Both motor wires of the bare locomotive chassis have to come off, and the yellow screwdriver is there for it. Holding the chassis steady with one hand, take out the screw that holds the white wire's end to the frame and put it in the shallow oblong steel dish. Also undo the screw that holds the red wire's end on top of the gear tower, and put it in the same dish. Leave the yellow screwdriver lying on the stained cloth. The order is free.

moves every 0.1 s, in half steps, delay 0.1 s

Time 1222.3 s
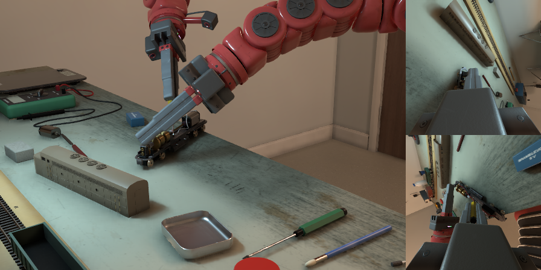C519 R486559458505566425530571564010e504469506 L475565425422557473439422512000e578519444

hold
hold
hold
hold
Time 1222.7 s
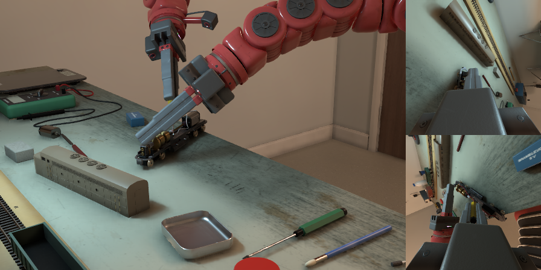C519 R486559458505566425530571564010e504469506 L475565425422557473439422512000e578519444

hold
hold
hold
hold
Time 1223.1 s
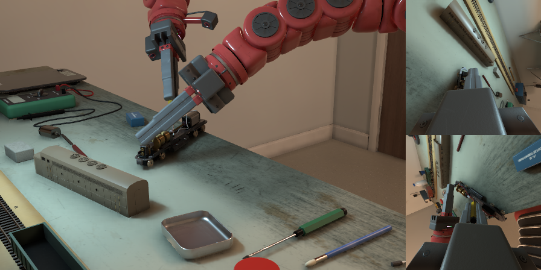C519 R486559458505566425530571564010e504469506 L475565425422557473439422512000e578519444

hold
hold
hold
hold
hold
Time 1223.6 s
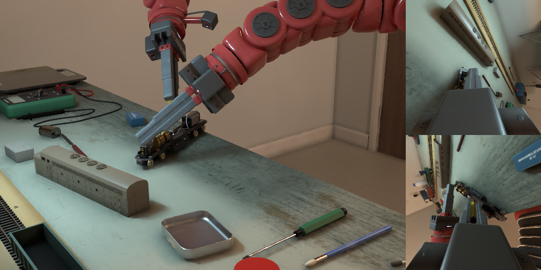C519 R486559458504566425530571564010e504469506 L475565425422557473439422512000e578519444

hold
hold
R502492494
hold
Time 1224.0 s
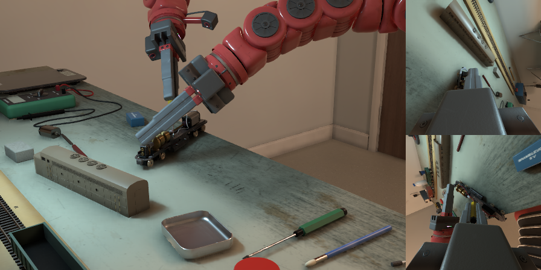C519 R486559458505566425530571564010e504469506 L475565425422557473439422512000e578519444

hold
hold
hold
hold
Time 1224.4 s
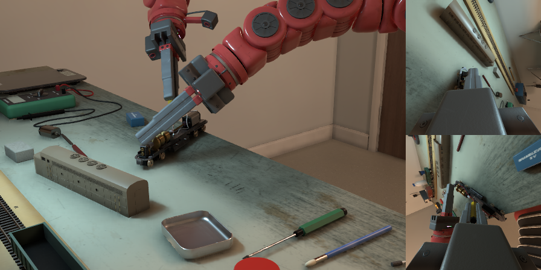C519 R486559458505566425530571564010e504469506 L475565425422557473439422512000e578519444

hold
hold
R502492494
R502490494
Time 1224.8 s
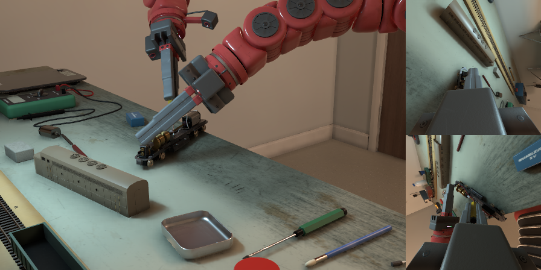C519 R486559458505566425530571564010e504469506 L475565425422557473439422512000e578519444

hold
hold
hold
hold
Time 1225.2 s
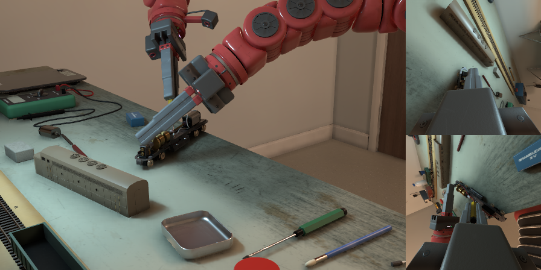C519 R486559458504566425530570564010e504468506 L475565425422557473439422512000e578519444

hold
hold
hold
hold
R502498504
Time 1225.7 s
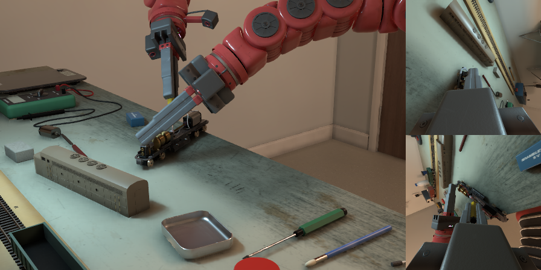C519 R486558458504565424530572563010e505469507 L475565425422557473439422512000e578519444

R502498507
R504500511
R504500511
hold
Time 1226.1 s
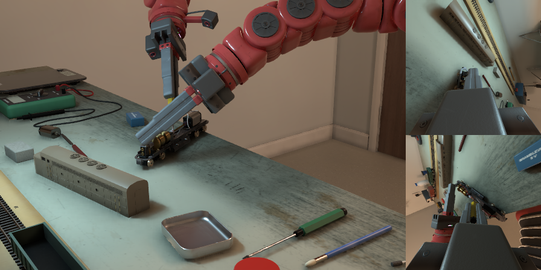C519 R486559459504565424530572563010e505469507 L475565425422557473439422512000e578519444

R503498505
hold
hold
hold
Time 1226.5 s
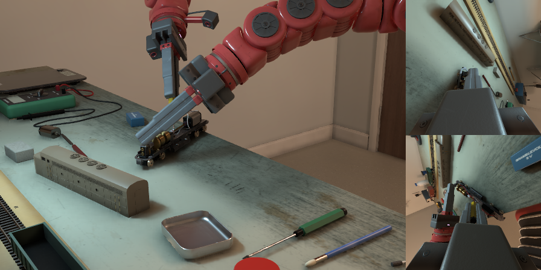C519 R486559460504565424530572563010e505469508 L475565425422557473439422512000e578519444

R502502504490498503500
R504508508479498507500
R503512510473498509500
R503510510470498512500
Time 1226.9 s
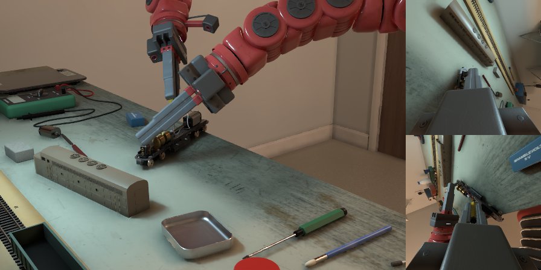C519 R486560461503559419527577557010e505475509 L475565425422557473439422512000e578519444

R504510508469496511500
R504510508470496512500
R505506504477498510500
hold
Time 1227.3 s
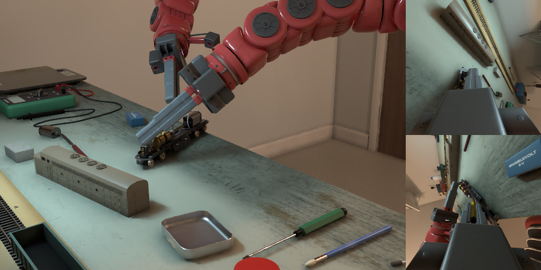C519 R486562462503547412522586546010e507485513 L475565425422557473439422512000e578519444

hold
hold
hold
hold
hold
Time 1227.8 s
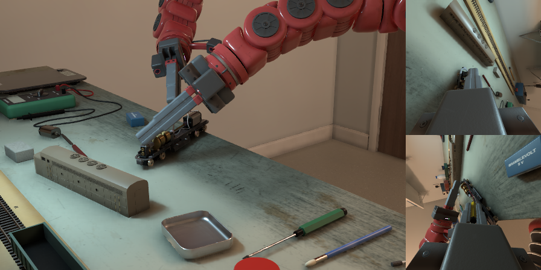C519 R486562462501543410520588542010e508490515 L475565425422557473439422512000e578519444

hold
R504498498
R505500497
R507500495
R505500497
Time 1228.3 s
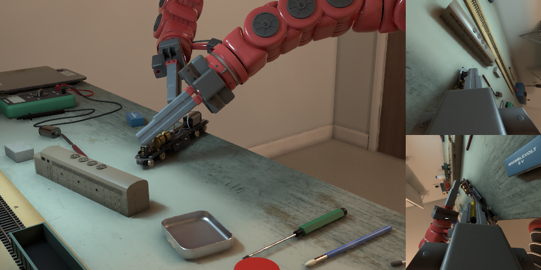C519 R487563462502543410520588542010e508490514 L475565425422557473439422512000e578519444

R504500498
hold
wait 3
R502498497
R502500497
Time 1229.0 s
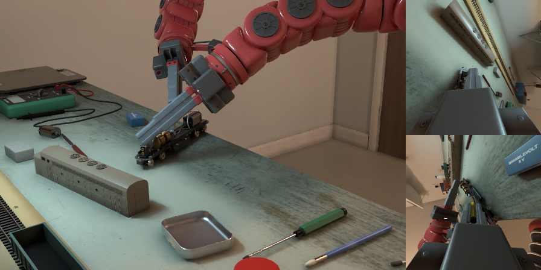C519 R487563461502543410520588542010e508490514 L475565425422557473439422512000e578519444

hold
hold
hold
hold
hold
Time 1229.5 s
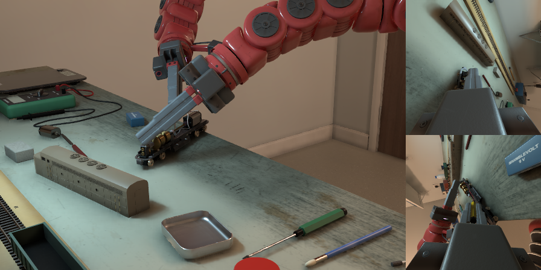C519 R487563461501543410521588542010e508490514 L475565425422557473439422512000e578519444

R501500498
hold
hold
R501500498500500500500
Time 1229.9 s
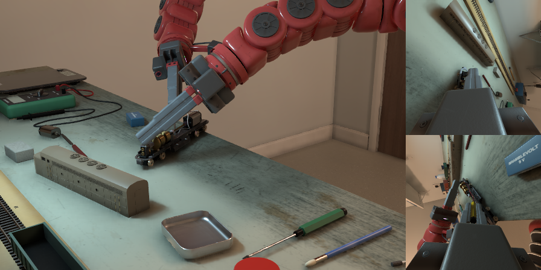C519 R487563461502543410520588542010e508490514 L475565425422557473439422512000e578519444

hold
hold
hold
hold
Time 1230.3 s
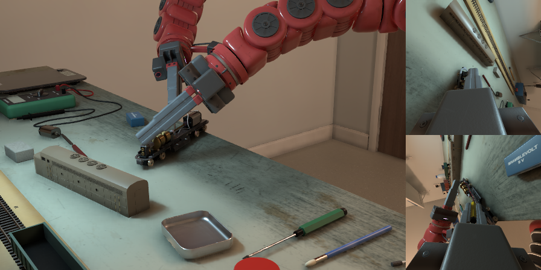C519 R487564461502542409521589542010e508491514 L475565425422557473439422512000e578519444

hold
hold
R501498496
hold
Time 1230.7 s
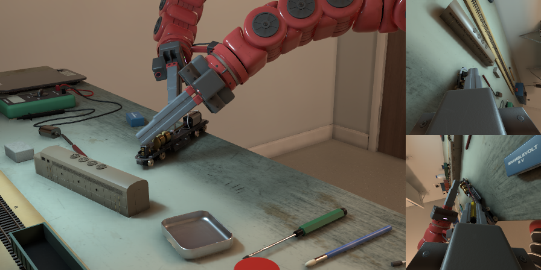C519 R487564461502542409521589542010e508491514 L475565425422557473439422512000e578519444

hold
hold
hold
R502500494
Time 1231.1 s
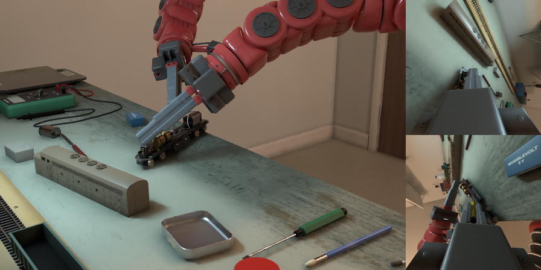C519 R487563461502543410521588542010e508491514 L475565425422557473439422512000e578519444

hold
hold
hold
R502498494
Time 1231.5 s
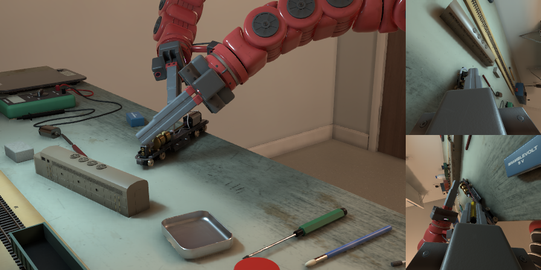C519 R487564461502543410521588542010e508491514 L475565425422557473439422512000e578519443

R502496494
hold
R502496494
hold
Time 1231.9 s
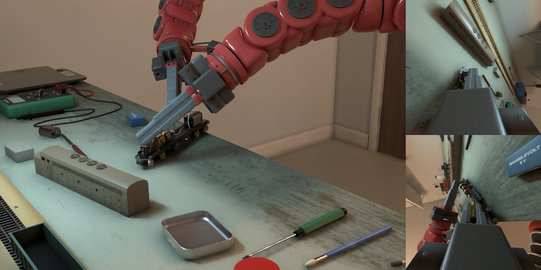C519 R487563461502543410521588543010e508490514 L475565425422557473439422512000e578519444

hold
hold
hold
hold
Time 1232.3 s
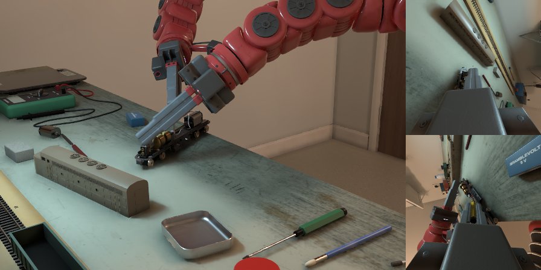C519 R487563461502543410521588543010e508490514 L475565425422557473439422512000e578519444

R502496497
R504494495
hold
hold
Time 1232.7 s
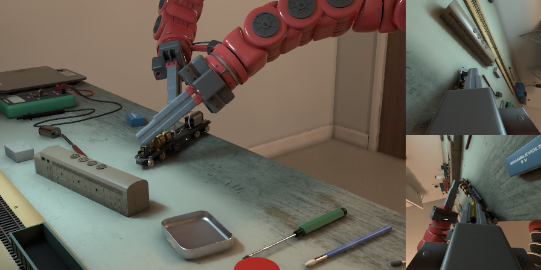C519 R487563460502544410521588543010e508490513 L475565425422557473439422512000e578519444

hold
hold
hold
hold
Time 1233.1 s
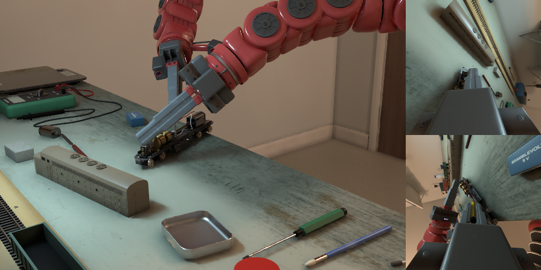C519 R487563460502544410521588543010e508490513 L475565425422557473439422512000e578519444

hold
hold
R502494497
R504494495
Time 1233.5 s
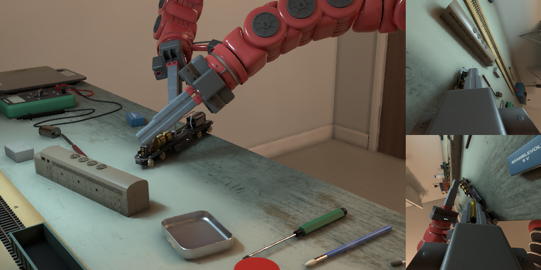C519 R487563460502544410521588543010e508489513 L475565425422557473439422512000e578519444

hold
hold
hold
R501494498
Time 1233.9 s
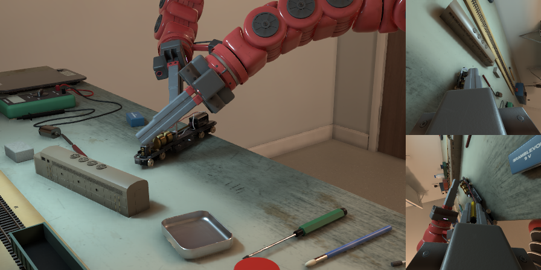C519 R487563460502544410521588543010e508489513 L475565425422557473439422512000e578519444

hold
hold
hold
hold
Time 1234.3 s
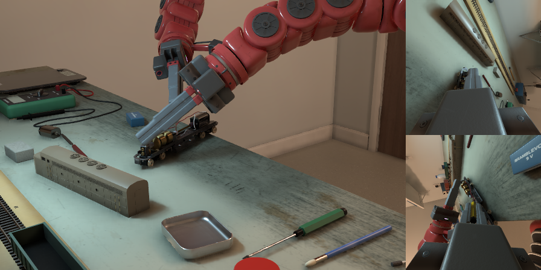C519 R487563460502543410521588542010e508489513 L475565425422557473439422512000e578519444

hold
R502492507
R501488511
R502486517
R502486517
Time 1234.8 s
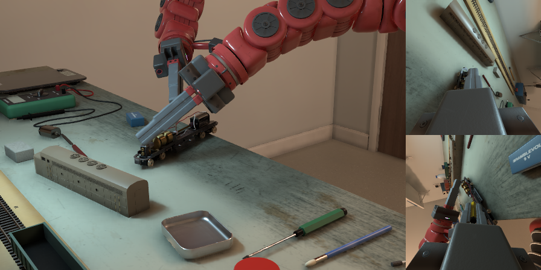C519 R487562461502543410521588542010e508489514 L475565425422557473439422512000e578519444

R503488512
hold
R502494501
hold
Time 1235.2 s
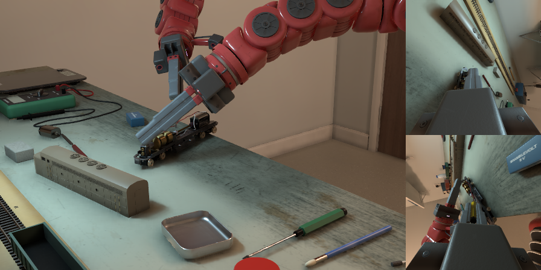C519 R487561463502543410521588542010e508488515 L475565425422557473439422512000e578519444

hold
hold
hold
L503494502
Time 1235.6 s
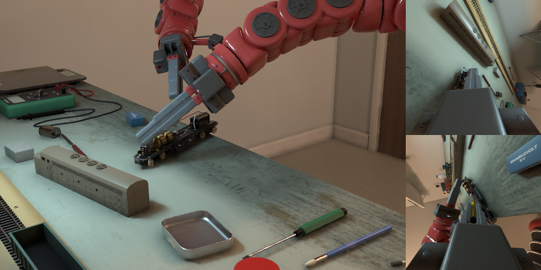C519 R487560463502543410521588542010e508488515 L475565425422557473439422512000e578519444

L503486502
L507480508501504498500
L512474517502508501500
L524480534502514501500
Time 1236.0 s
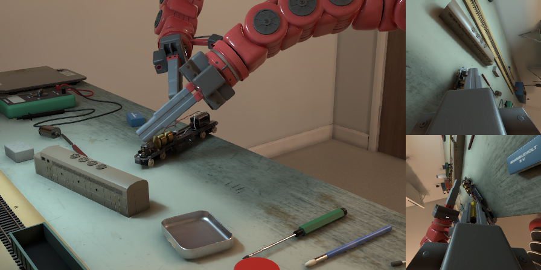C519 R487561463502543410521588542010e508487515 L476563426422557475439422512000e580518445

L535488553500520500500
L542492563500524500500
L543498562500524500500
L533504549499520502500
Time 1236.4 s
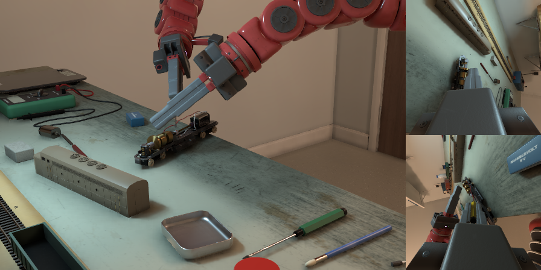C519 R487560463502543410521588542010e508487515 L481562434420558483440422519000e585520447

L521508532
L513512515500506500500
hold
hold
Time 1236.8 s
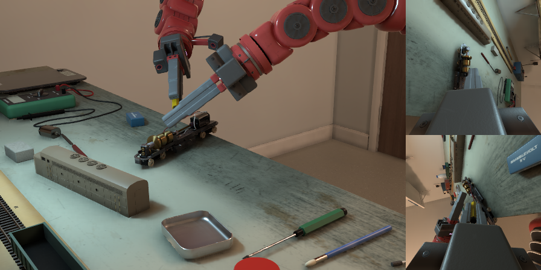C519 R487560463502543410521588542010e508487515 L484563439419557488442422523000e590521449

hold
hold
L502500501
L500504503
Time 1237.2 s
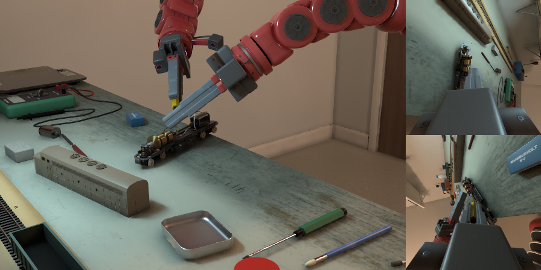C519 R487560463502543410521588542010e508487515 L484563439419557489442422523000e590521449

L502506501
L502506501
L503504500
L503506500
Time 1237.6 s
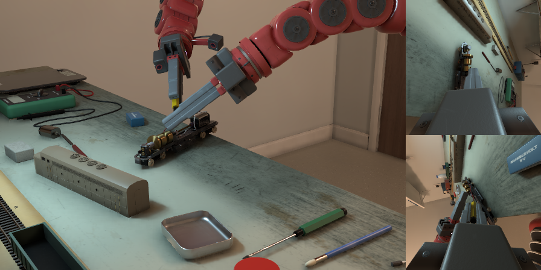C519 R487560463502543410521588542010e508487515 L484564440419557488442422523000e590522449

L503508500
L503510500
hold
hold
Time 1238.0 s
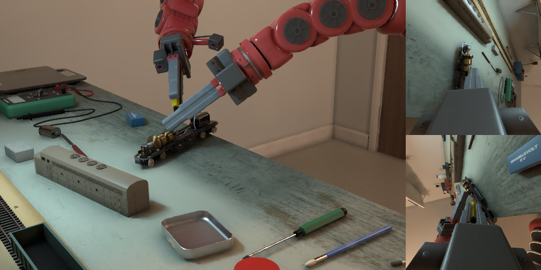C519 R487560463502543410520588542010e508488515 L484565440418556488442422523000e590522449

hold
R502498497502496507500
R507502495502494514500
R508502493502492520500
R506504492503490522500
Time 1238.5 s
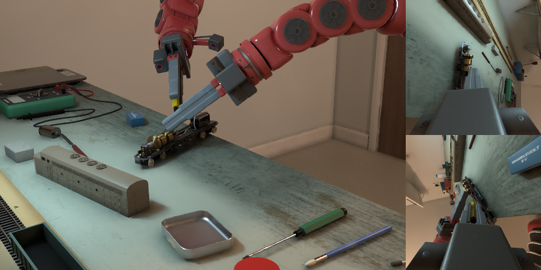C519 R487561463502543410517589543010e508487514 L484565440418556488443421523000e590522449

R506502492504490524500
R509502492504490524500
hold
R505500497501496508500
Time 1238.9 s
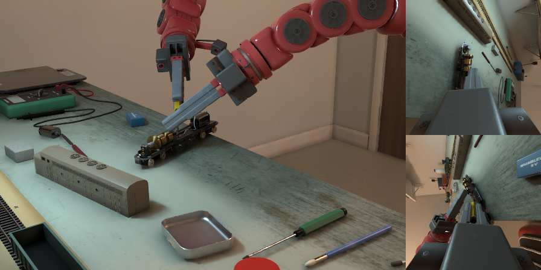C519 R488561461501545411503589545010e509487513 L484565440418556488443421523000e590522449

hold
hold
hold
hold
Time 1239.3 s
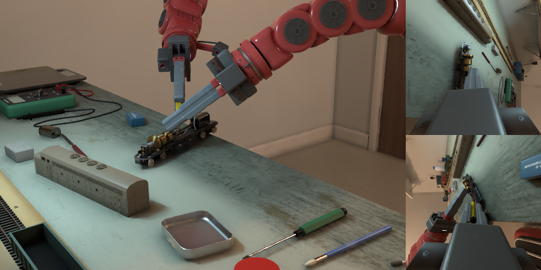C519 R489562461501546411499589546010e509487512 L484565440418556488443421523000e590522449

hold
R502500497
R502502494
R502504494
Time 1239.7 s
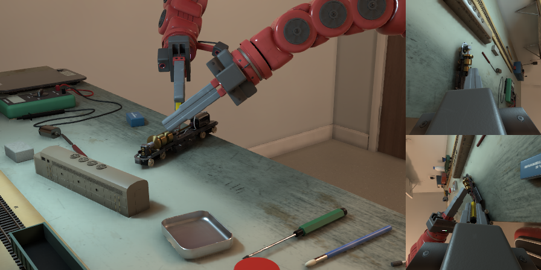C519 R489562461501546411499589545010e509487512 L484565440418556488443421523000e590522449

hold
R502502497
hold
hold
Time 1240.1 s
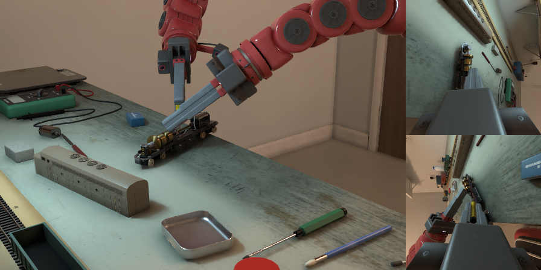C519 R489562460501545411499589545010e509487512 L484565440418556488443421523000e590522449

hold
R496496499504488501500
R490494500506478502500
R481492498509468502500
